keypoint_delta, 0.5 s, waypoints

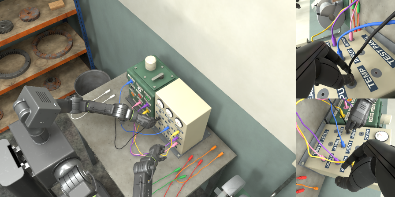R 59 1254 578, 70 69 19, -26 0 97, 9, tips 13 24 104, 13 55 105, 5 36 62, -8 34 56, -18 33 50. L 16 1320 802, 68 53 50, -59 0 81, 0, tips 12 -31 104, 13 -47 106, 6 -38 54, -8 -35 48, -18 -34 43. Base. Camera 1464, -1 81 59, 100 1 0

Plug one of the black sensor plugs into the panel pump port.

R500500500501500495498500504t500500500i500500500m500500500r500500500l500500500 L499499499494501507505501492t500508500i499492500m499501508r500501508l500502507 B500500500
